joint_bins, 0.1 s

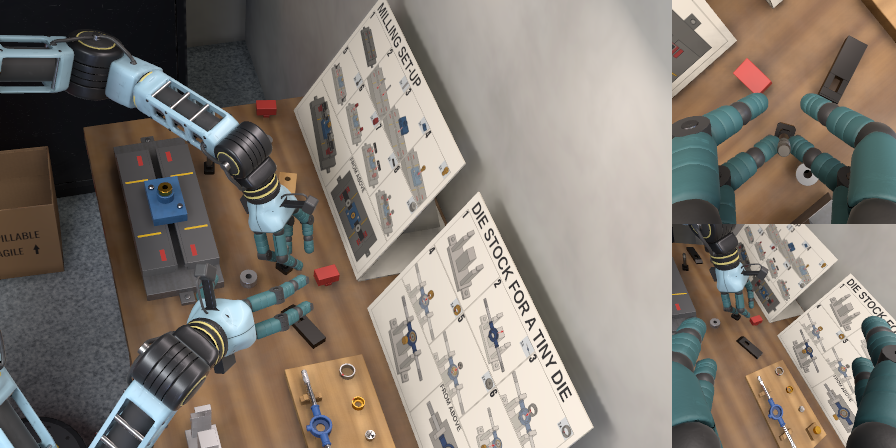R joints 18 33 25 129 -98 91 -132, 465 -248 1198, 63 66 -40, 77 -50 39, 112, tips 19 -66 131, 19 66 131, -19 66 131, -19 -66 131. L joints 69 18 -75 77 -118 67 -75, 594 -3 944, 33 -29 -90, -66 -75 -1, 23, tips 19 20 131, 19 -20 131, -19 -10 129, -19 10 129. Torso joints 743. Base. Camera 224 -1083 2387, 24 60 -76, 96 -28 8

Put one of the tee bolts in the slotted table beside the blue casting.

128 128 128 128 128 128 128 255 128 128 128 128 128 128 128 128 128 128 128 128 128 137 129 146 133 132 123 53 128 128 128 128 128 128 128 128 128 128 128 128 128 128 128 128
